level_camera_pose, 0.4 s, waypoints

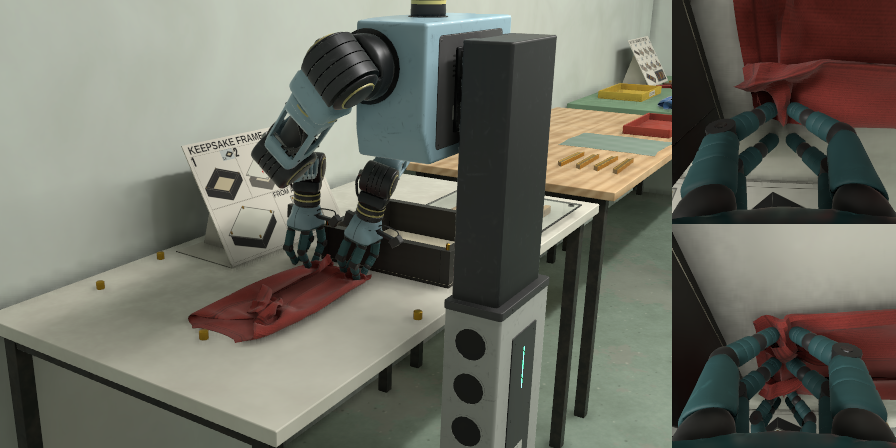R 38 623 1679, -23 96 16, -57 0 -82, 8, tips 18 -12 131, 19 13 131, -19 10 131, -19 -11 131. L -72 627 1757, -5 100 4, -57 0 -82, 8, tips 19 10 131, 19 -14 131, -19 -13 131, -19 10 131. Base. Camera 1446, 0 30 96, 100 0 0
R510656670477596516443500418008t500500500i500500500m500500500r500500500 L482657689495600504443500418008t500500500i500500500m500500500r500500500 B500500500

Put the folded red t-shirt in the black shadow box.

R509657669477596516443500418000t501501500i500494500m500492500r500508500 L481658688494600504443500418000t500492499i500501500m500507500r500492500
